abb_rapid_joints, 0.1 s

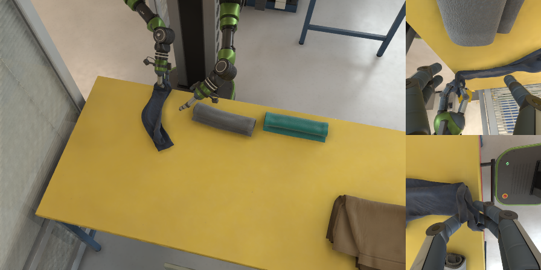R joints -52 -20 99 -48 -54 -107, 333 -38 842, 17 0 -99, -99 0 -17, 0, tips 0 -9 146, 12 7 148, -12 8 147. L joints 8 -15 93 60 -53 144, 410 107 878, -2 -62 -78, 97 -20 14, 106, tips 0 62 146, 12 -60 147, -12 -60 146. Torso joints 779. Base. Camera 1323 444 2328, -45 -14 -88, -24 97 -3
T_ROB_R: MoveAbsJ [-51.8,-20.2,98.6,-48.3,-53.7,-107.0], vmax, fine, tool0;
T_ROB_R: g_MoveTo 0.0;
T_ROB_R: Set_thumb [0.0,-9.0,146.1];
T_ROB_R: Set_index [11.5,7.5,147.8];
T_ROB_R: Set_middle [-11.5,7.6,147.4];
T_ROB_L: MoveAbsJ [8.5,-14.8,93.2,60.1,-52.7,144.1], vmax, fine, tool0;
T_ROB_L: g_MoveTo 105.5;
T_ROB_L: Set_thumb [0.0,62.3,145.6];
T_ROB_L: Set_index [11.5,-60.4,146.5];
T_ROB_L: Set_middle [-11.5,-60.3,146.5];
Set_torso [778.9];
Set_base [0.0,0.0,0.0];

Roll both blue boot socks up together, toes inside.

T_ROB_R: MoveAbsJ [-44.5,-16.8,98.8,-33.1,-55.6,-123.4], vmax, fine, tool0;
T_ROB_R: Set_thumb [0.0,2.3,141.4];
T_ROB_R: Set_index [11.5,-2.6,143.8];
T_ROB_R: Set_middle [-11.5,-1.8,143.3];
T_ROB_L: g_MoveTo 106.0;
T_ROB_L: Set_thumb [0.0,62.4,145.1];
T_ROB_L: Set_index [11.5,-60.8,146.3];
T_ROB_L: Set_middle [-11.5,-60.7,146.3];
Set_base [-0.1,0.0,0.0];
